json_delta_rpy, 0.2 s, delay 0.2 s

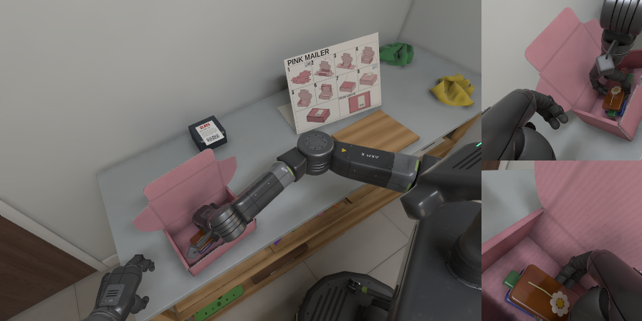R 597 97 791, 0 0 -100, 98 -20 0, 48, tips 15 14 124, 24 78 125, 6 77 125, -10 43 56, -22 42 51. L 584 308 941, 15 -21 -97, -55 79 -26, 50, tips 15 -15 124, 23 -79 125, 7 -79 125, -10 -40 66, -21 -39 59. Base. Camera 283 287 1561, 39 -49 -78, -84 -54 -8

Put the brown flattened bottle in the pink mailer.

{"right": {"grip": 0.59, "thumb": {"thumb_x": 0.1, "thumb_y": -4.6, "thumb_z": 0.0}, "index": {"index_x": -0.4, "index_y": 3.7, "index_z": 0.1}, "middle": {"middle_x": 0.0, "middle_y": 3.7, "middle_z": 0.0}}, "left": {"grip": 0.51}}
